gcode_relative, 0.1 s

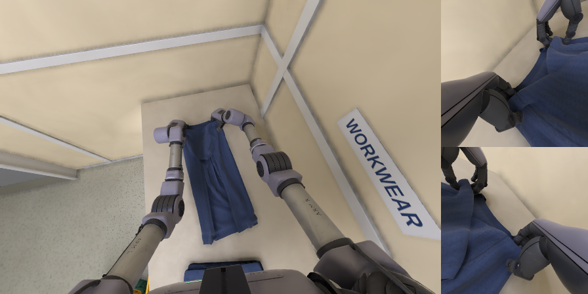R 677 -39 16, 4 2 -100, 84 54 4, 21, tips 16 31 123, 22 66 125, 5 68 125, -13 69 122, -33 69 110. L 637 170 15, 4 -1 -100, -96 26 -4, 19, tips 15 -33 123, 22 -66 125, 5 -67 125, -13 -69 122, -33 -70 109. Base. Camera 216 -6 802, 36 -4 -93, -11 -99 0

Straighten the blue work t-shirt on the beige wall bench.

T1 G91 G1 X-0.7 Y0.3 Z-0.5 A0.6 B-0.1 C0.0 S28.0
T1 M100 (thumb) -0.4 4.9 -0.1
T1 M100 (index) -0.7 -1.4 0.1
T1 M100 (ring) 0.0 -1.6 -1.0
T2 G91 G1 X0.0 Y0.0 Z0.0 A0.0 B0.0 C0.0 S27.6
T2 M100 (thumb) -0.5 -4.5 -0.1
T2 M100 (index) 0.2 1.3 0.0
T2 M100 (middle) 0.0 1.7 0.6
